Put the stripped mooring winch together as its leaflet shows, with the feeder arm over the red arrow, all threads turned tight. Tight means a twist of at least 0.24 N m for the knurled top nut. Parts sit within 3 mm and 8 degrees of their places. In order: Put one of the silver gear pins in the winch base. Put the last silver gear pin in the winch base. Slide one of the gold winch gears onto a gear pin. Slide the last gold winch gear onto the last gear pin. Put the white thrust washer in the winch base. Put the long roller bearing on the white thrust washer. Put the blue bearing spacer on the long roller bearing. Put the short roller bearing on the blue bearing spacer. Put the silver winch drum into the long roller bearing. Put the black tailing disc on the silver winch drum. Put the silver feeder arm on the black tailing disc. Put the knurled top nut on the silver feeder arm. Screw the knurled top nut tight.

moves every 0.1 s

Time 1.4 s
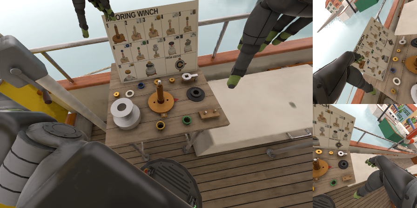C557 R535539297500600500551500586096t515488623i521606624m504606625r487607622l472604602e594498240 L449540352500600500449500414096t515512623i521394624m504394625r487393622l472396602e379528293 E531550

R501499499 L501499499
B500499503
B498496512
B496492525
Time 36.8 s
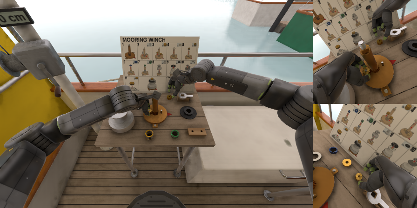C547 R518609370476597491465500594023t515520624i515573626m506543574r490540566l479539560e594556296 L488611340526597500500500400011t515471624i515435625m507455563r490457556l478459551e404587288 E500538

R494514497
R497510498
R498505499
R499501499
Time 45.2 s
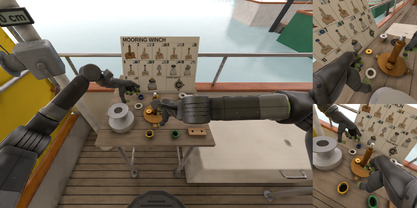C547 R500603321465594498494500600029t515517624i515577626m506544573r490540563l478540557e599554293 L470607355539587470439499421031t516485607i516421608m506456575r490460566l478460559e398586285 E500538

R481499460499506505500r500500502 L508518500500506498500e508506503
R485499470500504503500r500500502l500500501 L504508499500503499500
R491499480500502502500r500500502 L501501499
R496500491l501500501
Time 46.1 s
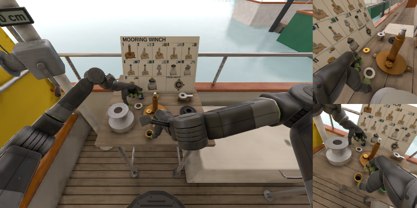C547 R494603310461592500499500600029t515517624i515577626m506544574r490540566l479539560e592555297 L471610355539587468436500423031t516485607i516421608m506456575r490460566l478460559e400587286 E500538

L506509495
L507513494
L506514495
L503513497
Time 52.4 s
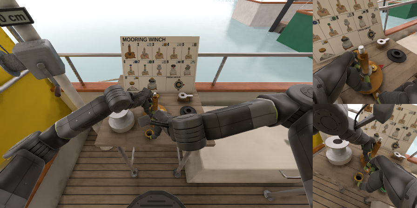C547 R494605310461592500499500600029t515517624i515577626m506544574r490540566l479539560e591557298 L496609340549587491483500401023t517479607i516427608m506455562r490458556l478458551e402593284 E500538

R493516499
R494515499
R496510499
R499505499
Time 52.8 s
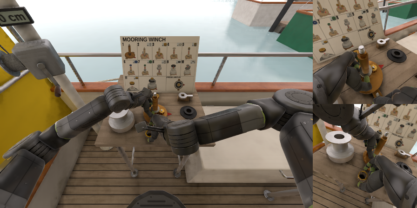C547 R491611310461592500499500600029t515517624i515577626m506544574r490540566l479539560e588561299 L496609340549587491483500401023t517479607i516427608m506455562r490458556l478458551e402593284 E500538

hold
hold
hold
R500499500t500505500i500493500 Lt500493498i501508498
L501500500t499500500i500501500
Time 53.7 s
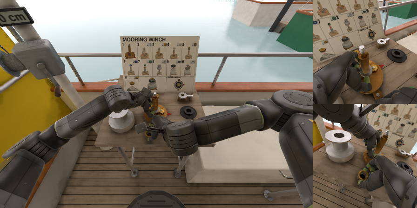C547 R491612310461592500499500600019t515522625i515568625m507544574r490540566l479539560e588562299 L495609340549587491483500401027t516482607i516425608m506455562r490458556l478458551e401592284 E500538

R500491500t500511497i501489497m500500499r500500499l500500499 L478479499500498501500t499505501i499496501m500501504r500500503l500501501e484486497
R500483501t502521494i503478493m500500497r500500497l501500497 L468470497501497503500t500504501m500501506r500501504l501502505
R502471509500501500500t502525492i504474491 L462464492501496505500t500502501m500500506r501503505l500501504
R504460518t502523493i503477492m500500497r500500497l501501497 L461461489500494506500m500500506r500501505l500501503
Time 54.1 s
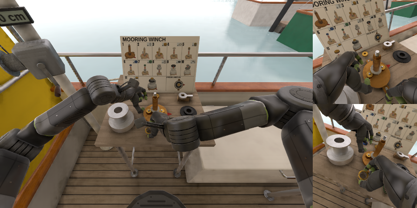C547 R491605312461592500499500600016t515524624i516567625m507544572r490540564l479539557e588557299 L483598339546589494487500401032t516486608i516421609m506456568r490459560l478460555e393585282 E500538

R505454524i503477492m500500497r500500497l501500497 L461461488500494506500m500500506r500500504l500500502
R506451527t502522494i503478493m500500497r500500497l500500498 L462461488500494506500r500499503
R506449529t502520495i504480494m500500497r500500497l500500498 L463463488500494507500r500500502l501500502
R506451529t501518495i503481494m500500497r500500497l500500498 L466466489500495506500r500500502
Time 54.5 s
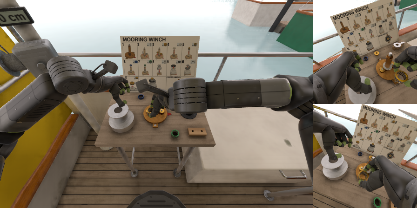C547 R494585323461592500500500600016t515524624i515567625m507544568r490540560l479539554e592545297 L466582334539592499496500400032t516486608i516421609m506456574r490459564l478460557e384574278 E500538

R507459530t501516496i502484495m500500497l500501498 L475474491500496504500l500500502
R507471530t501514497i501485496m500500497r500501498l500501498e502487497 L485484494500497503500
R507487529t501513497i502486496m500500497e500495499 L494492497l500500501
R506501524t501513497i502487497m500501498l500501499e501503500
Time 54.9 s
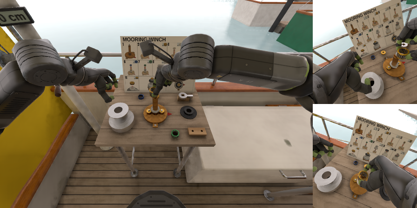C547 R496573336461592500500500600017t515524624i515567625m507544564r491540558l479540552e593540296 L458575332534594501501500400032t516486608i516421609m506456574r490460566l478460559e381569276 E500538

R504510514t501512497i502488497r499501499
R502512505m500501499l500501499
R501509500r500501499
Rt501513497i502487496r500502499
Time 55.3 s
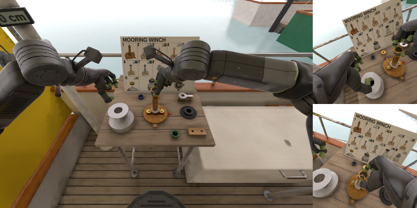C547 R497578340461592500500500600017t515524624i515567625m507545563r490541557l478541551e593543296 L458575332534594500501500400032t516486608i516421609m506456574r490460566l478460559e380569276 E500538

Rt501514497i502485496
Rt501515497
Rt501517496i502483495
Ri503483495 Lt500501503i499497505
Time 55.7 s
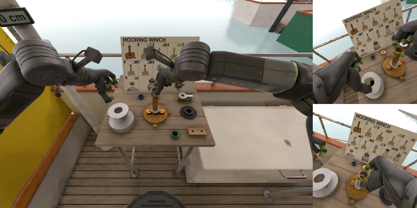C547 R497578340461592500500500600017t515524624i515567625m507545563r490543556l478542551e593543296 L458575332534594500501500400032t516486608i516421609m506456574r490460566l478460559e380569276 E500538

Lt502508511i499489513
Lt501517515i499480515
Lt498521511i501482509
Lt499516504i501487501
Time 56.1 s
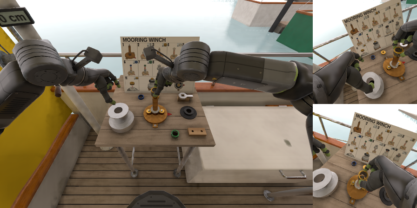C547 R497578340461592500500500600017t515524624i515567625m507545563r490543556l478542551e593543296 L458575332534594500501500400059t516502623i514400625m506456574r490460566l478460559e380569276 E500538

Lt500510500
Lt500505499
hold
hold
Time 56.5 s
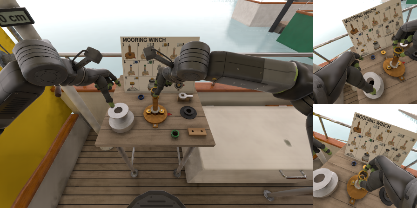C547 R497578340461592500500500600017t515524624i515567625m507545563r490543556l478542551e593543296 L458575332534594500501500400072t515512623i515395623m506456574r490460566l478460559e380569276 E500538

Rt502516496i502484495
hold
Rt502515497i502485496
R501500499 L500498499t500490502i500511502
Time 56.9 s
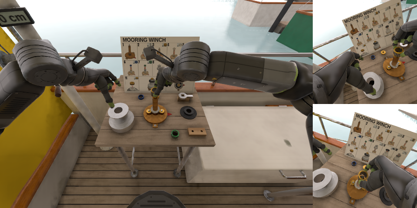C547 R497578340461592500500500600017t515524624i515567625m507545563r490543556l478542551e593543296 L458575332534594500501500400072t515512623i515395624m506456574r490460566l478460559e380569276 E500538

R501502499 Lt500484502i500517502
R501503499 L500497499t500485501i500516501
R501503499t500513497i502487497 Lt500489500i500512500
R501504499t500512497 Lt500490500i500512500
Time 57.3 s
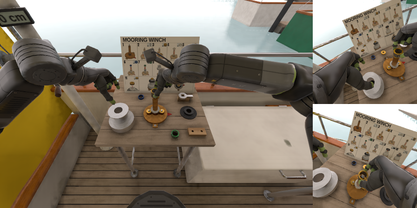C547 R497580340461592500500500600017t515524624i515567625m507545563r490543556l478542551e593543296 L458575332534594500501500400044t515494625i515415625m506456574r490460566l478460559e380569276 E500538

R501504499i502488497 L501499499t500488500i500505500
R501504499t501510498i502489497 Li500505500
R501504499 Lt500498500i500505500
R500503499 Lt501487498i502519497m500500498r500500498l501500499
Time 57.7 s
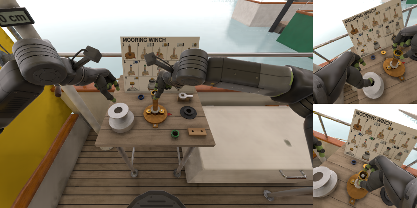C547 R497582340461592500500500600018t515523624i515567625m507545563r490543556l478542551e593545296 L458575332534594500501500400030t515485625i515423625m506456574r490460566l478460559e380569276 E500538

R500502499t501512497i501488497 Lt500499500i500501500m500500501r500501500l501501501
Rt501513497 Lm500500501r500500501
R501500499t501514497i501487497 Lt499504500r500500501l500500501
Ri502487497
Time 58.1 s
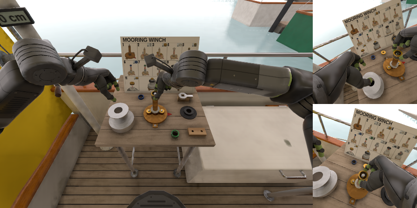C547 R497583340461592500500500600017t515524624i515567626m507545563r490543556l478542551e593545296 L458575332534594500501500400028t515483624i515423625m506456574r490460566l479461560e380569276 E500538

Rt501513497
Rt501511498i502488497
R501502499t501510498i502490497
R501507499t501509498
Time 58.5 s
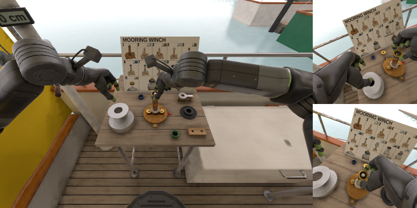C547 R497584340461592500500500600018t515523624i515567625m507545563r490543556l478542551e593546296 L458575332534594500501500400028t515483624i515423625m506456574r490460566l479461560e380569276 E500538

R500515499i501491498
R500525499t501512497i501488497
R501530499t501517496i502484496
R501530499
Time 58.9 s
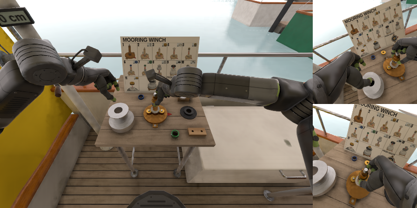C547 R497595340461592500500500600017t515524624i515567625m507545563r490543556l478542551e593551296 L458575332534594500501500400028t515483624i515423625m506456574r490460566l479461560e380569276 E500538

R501523499i503483495
R500514499t501515497i502484496
R501507499t501514497i502486496
Rt501513497
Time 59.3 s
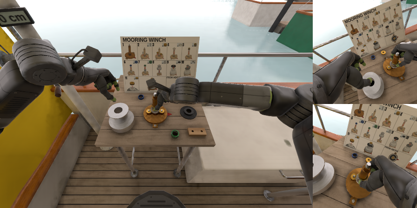C547 R497600340461592500500500600017t515524624i515567626m507545563r490543556l478542551e593555296 L458575332534594500501500400028t515483624i515423625m506456574r490460566l479461560e380569276 E500538

Rt501512498i502488497
Rt501511498i502490497
Rt501510498
R500499499t501506499i501494499 L502501501
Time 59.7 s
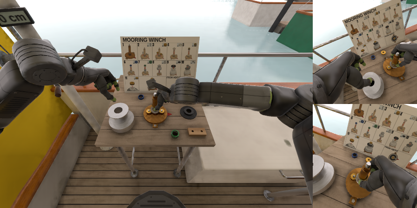C547 R497601340461592500500500600018t515523624i515567625m507545563r490543556l478542551e593555296 L458575332534594500501500400028t515483624i515423625m506456574r490460566l479461560e380569276 E500538

R500500499t500501500i500499500 L503505506500498500500
Rt500499500i500501500 L506511514500496500500
Rt500498500i500501500 L509520524500493499500
R503498499t500498500i500501500 L512527531501491498500
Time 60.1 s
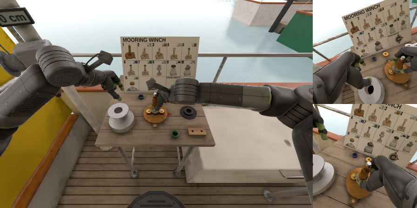C547 R497601340461592500500500600021t515521625i515569626m507545563r490543556l478542551e593556296 L461582340535594502508500400028t515483624i515423625m506456574r490460566l479461560e384572279 E500538

R508497499t500497500i500502500 L514531535501490498500
R515495497t500494500i500508500m500499504r500499502l500499501 L515533538501489499500e522514516
R524495493t500496500m500498507r500498506l501498505 L515533539501489499500
R528498484m500498508r500499505l500499504 L514531537501489499500
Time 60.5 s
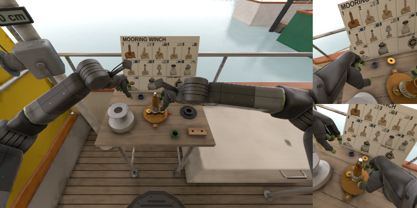C547 R503599339461592500500500600028t515517625i515575626m507544566r490542558l478540552e599555293 L466594355536593508521500402028t515483624i515423625m506456574r490460566l479461560e393578285 E500538

R527503472m499500506r500499503l500499503 L513530535501489498500
R525507462m499501504r500500502l500500502e528502477 L511525529501491499500
R524509459m500501503r500500502e527502476 L508517519501494499500
R523508459r500500502l501500502 L504508511501496499500
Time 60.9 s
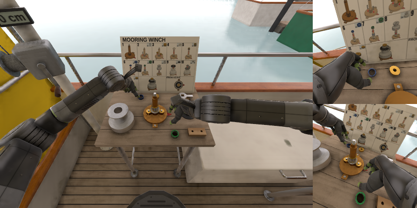C547 R515603323461592500500499600029t515516625i515577626m506544573r490541563l478540556e610556283 L471605368537592512533499406028t515483624i515423625m506456574r490460566l479461560e402583289 E500538

R521509462r500500502 L501504504501498500500
R517506470r500500502l500500502 L500499501
R512505479r500500502l500500502
R506502488
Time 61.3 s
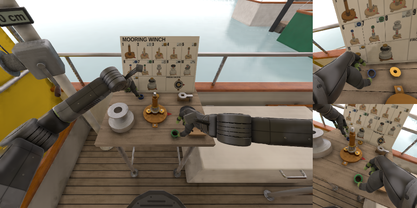C547 R521605313461592500500499600029t515516625i515577626m507544574r490541565l478540559e618558274 L471606369537592513534500406028t515483624i515423625m506456574r490460566l479461560e403584290 E500538

R502500495r500499501
hold
hold
hold
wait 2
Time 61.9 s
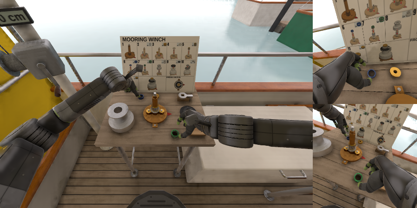C547 R522605311461592500500500600029t515516625i515577626m507544574r490540566l478539559e619558273 L471606369537592514535500406028t515483624i515423625m506456574r490460566l479461560e403584290 E500538

R499499499
L499498499
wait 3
L501503500
L504507501
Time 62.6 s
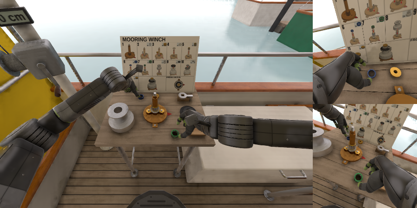C547 R522605311461592500500500600029t515516625i515577626m507544574r490540566l478539559e619558274 L471606369537592514535500406028t515483624i515423625m506456574r490460566l479461560e403584290 E500538

L507513502
L507516502
L506515501
L503510501
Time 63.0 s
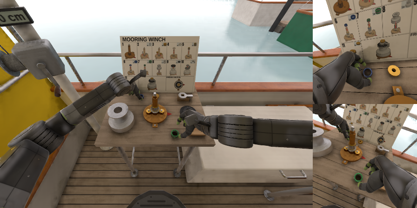C547 R522605311461592500500500600029t515516625i515577626m507544574r490540566l478539559e619558273 L474613370537592513534500406028t515483624i515423625m506456574r490460566l479461560e405587290 E500538

L501504500
L500501499
hold
hold
Lt500497500i500503500
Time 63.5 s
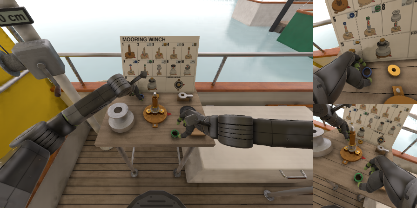C547 R522605311461592500500500600029t515516625i515577626m507544574r490540566l478539559e619558273 L474614370537592514535500406028t515483624i515423625m506456574r490460566l479461560e406587290 E500538

L500500499t500495500i500508500
Li500507500
Lt500496500i500505500
Lt500497500i500504500
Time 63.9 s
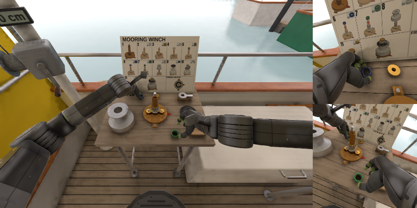C547 R522605311461592500500500600029t515516625i515577626m507544574r490540566l478539559e619558273 L474614370537592514535500406019t515478624i515430625m506456574r490460566l479461560e406588290 E500538

L499498499t500497500
L499493499t500497500
L500486498t501493499i501508498m500500499
L505475492500503500500t502480494i503522493m500500497r500500497l500500498e498488504
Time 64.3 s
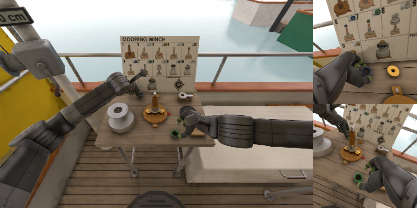C547 R522605311461592500500500600029t515516625i515577626m507544574r490540566l478539559e619558273 L474612370537592514535500406017t515476624i515431626m506456574r490460566l479461560e406587290 E500538

L510466485500506500500t503469489i505532487l501500497e497484505
L513460479500508500500t502472490i504528489m500500497r500500497e498483506
L515459476500509500500t502474492i504527490m500500497r500500497l501499497e500484507
L517457475500509500500t502476492i504525491m500500497r500500497e502483508
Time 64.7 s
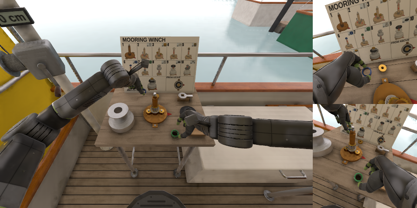C547 R522606311461592500500500600029t515516625i515577626m507544574r490540566l478539559e619558274 L480595361538592509523501403015t515475624i515433625m506456570r490460562l479460556e405580292 E500538

L518457474500510500500t502479494i504522493m500500497r500500497l500500498e504482509
L518457474500510500500t501482495i503518494m500500497r500500497l500500498e505481509
L517461473499510500500t501485497i503516496m500500497l500500498
L519471471499509500500t501487497i502514496m500500497r500499497l500499498
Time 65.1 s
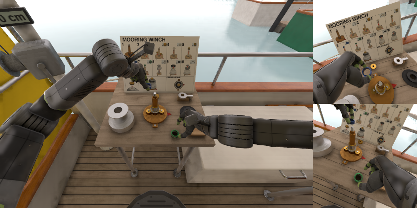C547 R522605311461592500500500600029t515516625i515577626m507544574r490540566l478539559e619558274 L488578350539592504509500400016t515476624i515433625m506456566r490460559l479460553e407572296 E500538

L520484470500508500500t501488497i502513497m500500497l500499498
L517497475500507500500t501488497i502511497m500499498
L512506482t501489497m500499498r500499499l500499499
L506511490499502499500t501487497i501513497l500499499
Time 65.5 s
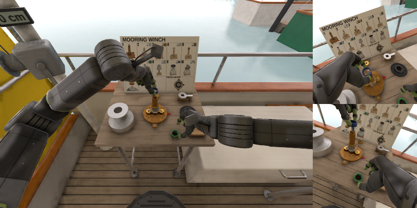C547 R522606311461592500500500600029t515516625i515577626m507544574r490540566l478539559e619558274 L495578340539592501501500400017t515476624i516433625m506455563r490459557l478459551e409572297 E500538

L501511496t501484496i501515495r499499499
R499499499 L499507499500501500500t502481495i502518494r499498499
hold
L499499499i503517495
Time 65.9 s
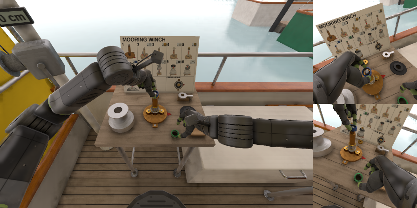C547 R522606311461592500500500600029t515516625i515577626m507544574r490540566l478539559e619558274 L495580340539592500500500400017t515476624i515434625m506455562r490457556l478458551e409574297 E500538

L499499499i503518495
Lt502480495
hold
L500500500t501482495
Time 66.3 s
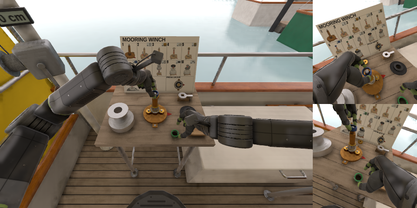C547 R522606311461592500500500600029t515516625i515577626m507544574r490540566l478539559e619558274 L495580340539592500500500400016t515475624i515433625m506455562r490457556l478458551e409574297 E500538

L500501500t501483496i502517495
L500503500t501485496i502516495
L500504500t501486497i502515496
L499504499t501487497i502514496
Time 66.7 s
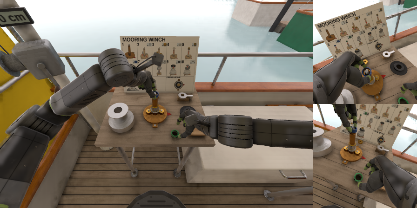C547 R522606311461592500500500600029t515516625i515577626m507544574r490540566l478539559e619558274 L495582340539592500500500400017t515476624i515433625m506455562r490457556l478458551e409575296 E500538

L499504499i502513496
L500504499t501487497i502513497
L500504499t501488497i502512497
L499504499t501486497i502514497
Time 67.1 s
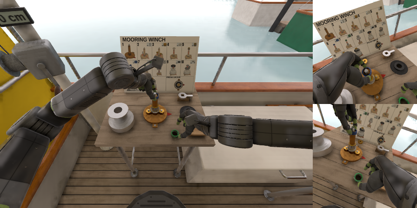C547 R522606311461592500500500600029t515516625i515577626m507544574r490540566l478539559e619558274 L495584340539592500500500400017t515476624i515433625m506455562r490457556l478458551e409576296 E500538

L499503499
hold
L500500499t501488497i502512496
Lt501490498i502510497
